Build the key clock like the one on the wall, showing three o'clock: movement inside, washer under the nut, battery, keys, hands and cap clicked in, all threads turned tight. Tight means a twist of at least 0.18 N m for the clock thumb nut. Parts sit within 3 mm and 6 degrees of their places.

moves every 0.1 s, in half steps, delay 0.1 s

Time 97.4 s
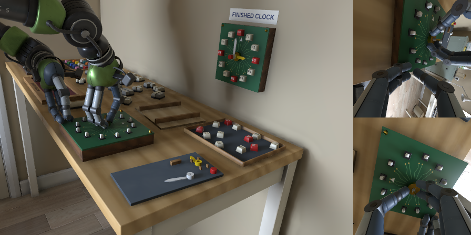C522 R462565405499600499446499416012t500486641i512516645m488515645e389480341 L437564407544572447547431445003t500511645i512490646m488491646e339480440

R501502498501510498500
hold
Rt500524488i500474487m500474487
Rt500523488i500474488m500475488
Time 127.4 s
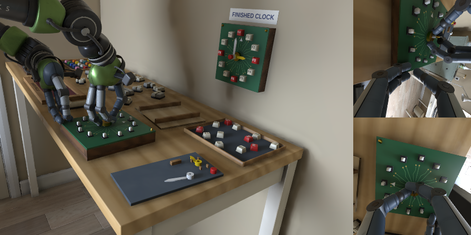C522 R464564406500600500441501419000t500491640i512496640m488520647e389480341 L437564407545572447546431445004t500511645i512490647m488490647e338480440

hold
L498510499
hold
Li500488503m500492502
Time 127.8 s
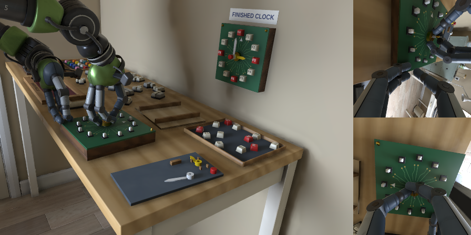C522 R464564406501600500439501421000t500491640i512496640m488520647e388480341 L437564407544572447546431445005t500511645i512489647m488489647e338480440

L498512499
Li500488504
hold
R491504503501494504500t500512494i500494496m500482493 Li500489504
R491504503501480504500t500501500i500499500m500499500
R491504503499456504500t500499500i500501500m500501500 Lm500493502
R489504503499426504500t500497500i500503500m500502500
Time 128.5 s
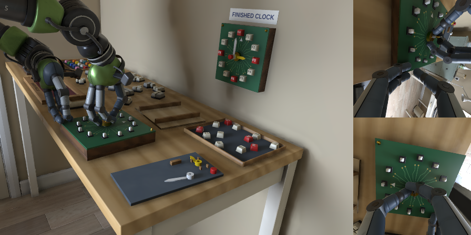C522 R463564406501600501442501418000t500491640i512496640m488520647e389480341 L437564407545572447546431445004t500511645i512490647m488490647e338480440

R489506503499402502500t500496501i500504500m500503500 L498510499
R487506502501380503500t500492502i500512502m500504499
R487504502501366503500t500487505i500523505m500502500
R487504500499356504500t500483506i500528506m500499500 L498512499m500493503
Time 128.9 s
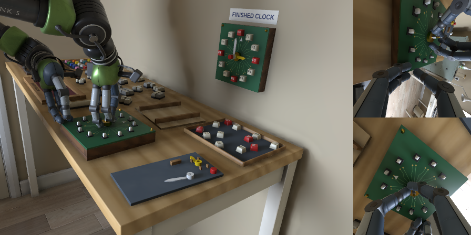C522 R463564406501600500480500402005t500489640i512499640m488523647e393480344 L437564407545572447546431445004t500511645i512490647m488490646e338480440

R488504498499354504500i500529507 Li500488503
R489504496499352504500t500498502i500525505
R495500496501352503500t500503501i500506502m500499500
R495500496499352504500t500507498i500493498m500495498
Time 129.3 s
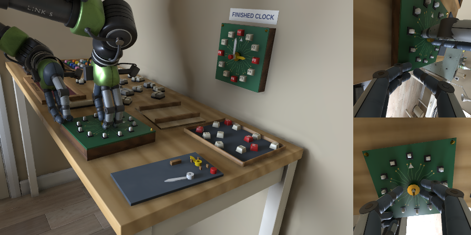C522 R462565406501600500567499426036t500473645i512529647m488522647e405477351 L437564407545572447546431445003t500511645i512491647m488490647e338480440

R497500495499354502500t500516494i500480496m500486496 L499512497
R497500495497354501500t500523490i500475493m500481493
R499498496497354501500t500515494i500484496m500486496 Li500487503
R499498497497354501500t500508498i500493499m500490497 L499510497
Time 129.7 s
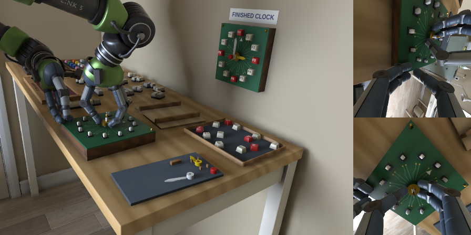C522 R461565406501600501600499504015t500485642i512517644m488516645e415472360 L437564407544572447546431445003t500511645i512491647m488491647e338480440

R501498498497354501500t500501500i500499500m500495499
R501498498498352499500t500495503i500504502m500500501
R501498498500352500500t500494503i500505502m500501501 Li500487503m500492502
R501500498500352500500
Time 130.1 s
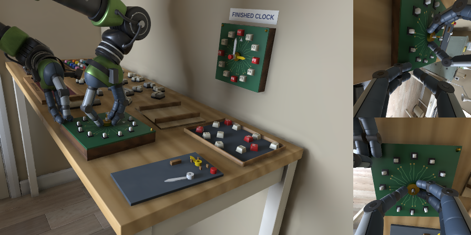C522 R462565405500600501562499578017t500482644i512517645m488516646e416469367 L437564407544572447546431445003t500511645i512491647m488490647e338480440

R501500496499354497500t500497500i500502500 Li500486503
R503500497499354497500t500500499i500499500m500499500
R503500499501352496500t500498500i500501500m500505500 Lm500492503
R503500499501352498500 L499512497
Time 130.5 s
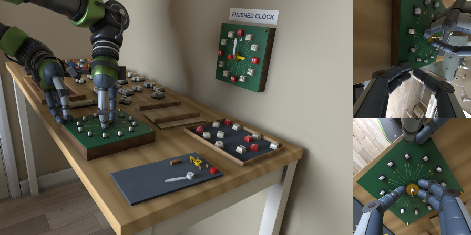C522 R462565405499600501480499598024t500478645i512521647m488517646e407474363 L437564407545572447546431445004t500511645i512490646m488490646e338480440

R502500501501352496500m500505500 Li500487504
R502500501501354496500
R501500503503354497500m500501500
R502500501503364499500t500499501
